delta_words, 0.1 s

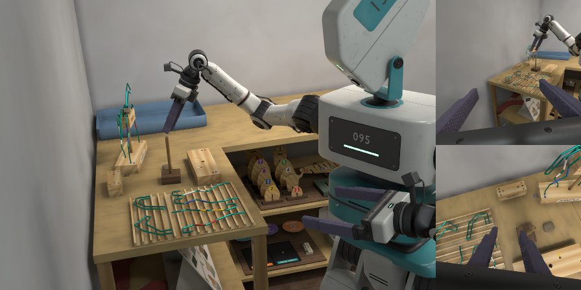R -212 585 1659, -47 88 0, 20 11 97, 45. L 195 551 978, -74 15 65, 65 -8 76, 128. Base. Camera 1639, -3 37 93, 100 7 0

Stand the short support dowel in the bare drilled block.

R down 11 away 29 tipaway 3 cw 3 tipright 4 L right 0 B500500500
